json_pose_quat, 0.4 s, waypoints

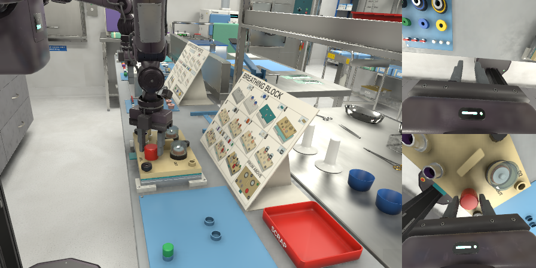R 391 -72 931, 0 0 -100, 81 -58 0, 47. L 368 388 1021, 0 0 -100, 0 -100 0, 27. Base. Camera 297 -837 1321, 27 87 -40, 96 -28 6
{"right": {"position": [0.391, -0.072, 0.931], "rotation": [0.001, 0.890, 0.456, -0.001], "gripper": 0.047}, "left": {"position": [0.368, 0.388, 1.021], "rotation": [0.000, 1.000, 0.001, 0.002], "gripper": 0.027}, "base": [0.000, 0.000, 0.000]}

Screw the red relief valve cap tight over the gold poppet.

{"right": {"position": [0.391, -0.072, 0.932], "rotation": [-0.001, 0.690, 0.723, -0.001], "gripper": 0.007}, "left": {"rotation": [0.002, 1.000, 0.005, 0.003]}}
